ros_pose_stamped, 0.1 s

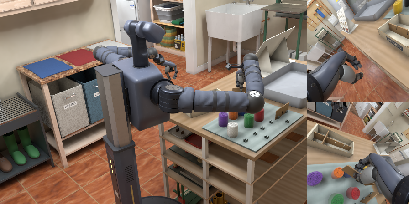R 581 -76 196, 2 0 -100, 44 90 2, 0, tips 15 39 124, 23 53 125, 7 53 125, -10 42 56, -22 41 51. L 451 423 131, 6 -2 -100, -100 6 -6, 15, tips 15 -32 125, 24 -61 126, 6 -62 126, -10 -40 66, -22 -39 59. Base. Camera -542 -1297 973, 39 80 -45, 87 -48 -9
right_pose: {position: {x: 0.5812, y: -0.0760, z: 0.1964}, orientation: {x: 0.224, y: 0.975, z: 0.005, w: 0.011}}
right_gripper: {position: 0.0000}
right_thumb: {thumb_x: 0.0152, thumb_y: 0.0385, thumb_z: 0.1239}
right_index: {index_x: 0.0233, index_y: 0.0532, index_z: 0.1250}
right_middle: {middle_x: 0.0068, middle_y: 0.0526, middle_z: 0.1254}
right_ring: {ring_x: -0.0099, ring_y: 0.0423, ring_z: 0.0561}
right_little: {little_x: -0.0217, little_y: 0.0410, little_z: 0.0511}
left_pose: {position: {x: 0.4505, y: 0.4230, z: 0.1311}, orientation: {x: -0.685, y: 0.728, z: -0.030, w: 0.016}}
left_gripper: {position: 0.0151}
left_thumb: {thumb_x: 0.0149, thumb_y: -0.0316, thumb_z: 0.1249}
left_index: {index_x: 0.0235, index_y: -0.0613, index_z: 0.1260}
left_middle: {middle_x: 0.0064, middle_y: -0.0622, middle_z: 0.1256}
left_ring: {ring_x: -0.0097, ring_y: -0.0401, ring_z: 0.0660}
left_little: {little_x: -0.0215, little_y: -0.0390, little_z: 0.0594}
base: {forward: 0.0000, left: 0.0000, turn_left: 0.000}

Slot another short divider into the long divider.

right_pose: {position: {x: 0.5713, y: -0.0394, z: 0.1973}, orientation: {x: 0.304, y: 0.953, z: 0.013, w: 0.013}}
right_thumb: {thumb_x: 0.0168, thumb_y: 0.0504, thumb_z: 0.1199}
right_index: {index_x: 0.0221, index_y: 0.0477, index_z: 0.1229}
right_middle: {middle_x: 0.0055, middle_y: 0.0468, middle_z: 0.1221}
right_ring: {ring_x: -0.0104, ring_y: 0.0418, ring_z: 0.0566}
right_little: {little_x: -0.0209, little_y: 0.0402, little_z: 0.0517}
left_pose: {position: {x: 0.4504, y: 0.4375, z: 0.1319}, orientation: {x: -0.685, y: 0.728, z: -0.029, w: 0.017}}
left_gripper: {position: 0.0153}
left_thumb: {thumb_x: 0.0149, thumb_y: -0.0314, thumb_z: 0.1249}
left_middle: {middle_x: 0.0064, middle_y: -0.0621, middle_z: 0.1256}
left_ring: {ring_x: -0.0098, ring_y: -0.0401, ring_z: 0.0661}
left_little: {little_x: -0.0213, little_y: -0.0390, little_z: 0.0594}
